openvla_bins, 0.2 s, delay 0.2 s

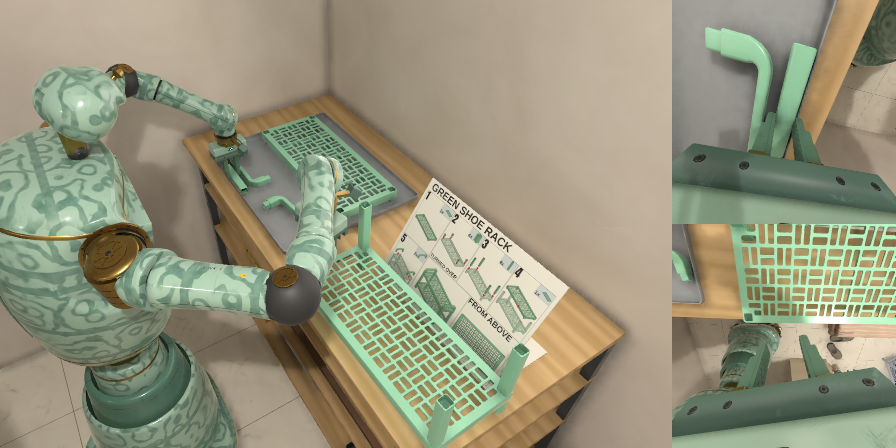R -31 61 1124, 0 74 67, 74 45 -50, 42. L -341 -170 1676, 1 73 68, -85 37 -38, 24. Base. Camera 1825, -1 -73 -68

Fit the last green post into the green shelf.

126 123 131 128 131 131 98 128 126 126 128 128 128 0 128 128 128
